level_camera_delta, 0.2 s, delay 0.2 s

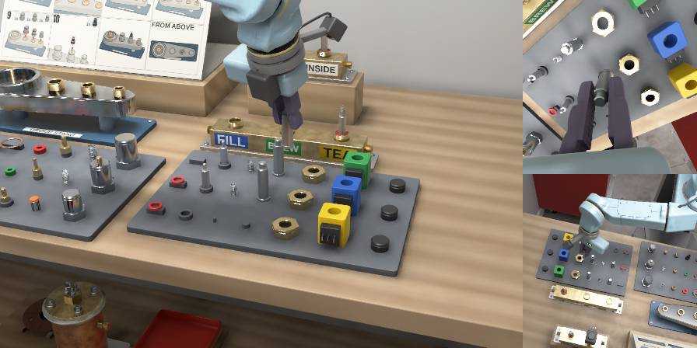R 29 369 811, 19 95 23, 76 0 -65, 14. Camera 496, -1 49 87, 100 3 0

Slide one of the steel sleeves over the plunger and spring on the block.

R551476571500506499495
